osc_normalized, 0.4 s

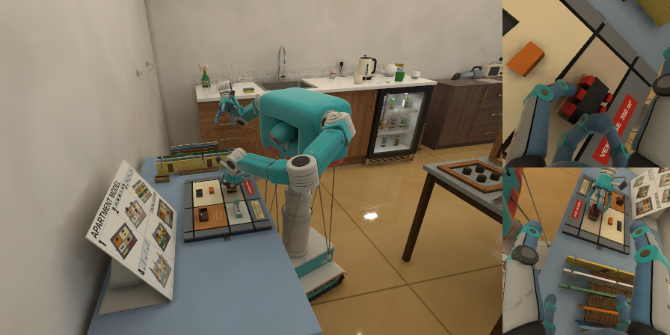R 251 -301 244, 30 73 -61, 77 -56 -30, 126, tips 0 -73 123, 72 0 123, 0 72 123, -72 0 123. L 402 11 54, -11 -57 -81, -34 -75 57, 72, tips 0 102 102, 25 0 123, 0 17 79, -26 0 124. Base. Camera 848 988 681, -44 -77 -46, -86 50 -2

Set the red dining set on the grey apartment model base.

[0.000, 0.000, 0.000, 0.000, 0.000, 0.000, -1.00, 0.000, 0.000, 0.000, 0.000, 0.000, 0.000, 0.000, 0.000, 0.000, 0.000, 0.000, 0.000, -0.002, 0.001, -0.033, 0.000, 0.000, 0.000, -0.14, 0.000, 0.000, 0.000, 0.000, 0.000, 0.000, 0.000, 0.000, 0.000, 0.000, 0.000, 0.000, 0.000, 0.000, 0.000]
